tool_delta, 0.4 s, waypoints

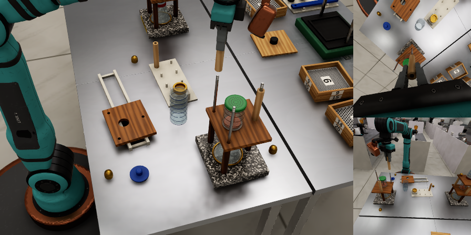R 110 589 771, 0 100 0, 25 0 97, 19. Base. Camera 1008, 0 75 67, 100 0 0

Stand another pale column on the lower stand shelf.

R501500510500500499490
